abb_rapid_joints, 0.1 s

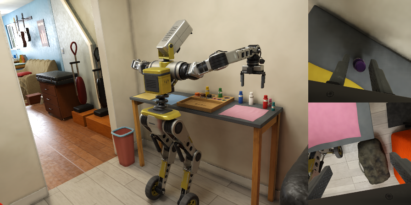R joints 59 124 -53 110 109 -93 -8, 207 -534 239, 0 0 -100, 0 -100 0, 110. L joints 95 69 -119 69 -88 44 -159, 525 550 40, 40 13 -91, 30 -95 0, 37. Torso joints 381. Base. Camera -1152 -1114 598, 65 70 -29, 71 -70 -9
T_ROB_R: MoveAbsJ [58.9,124.1,-53.2,110.5,109.4,-93.3,-7.6], vmax, fine, tool0;
T_ROB_R: g_MoveTo 110.0;
T_ROB_L: MoveAbsJ [94.9,68.8,-119.3,69.1,-88.1,43.9,-159.3], vmax, fine, tool0;
T_ROB_L: g_MoveTo 37.0;
Set_torso [381.0];
Set_base [0.0,0.0,0.0];

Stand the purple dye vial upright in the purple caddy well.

T_ROB_L: g_MoveTo 34.0;
Set_base [-0.2,0.0,0.0];
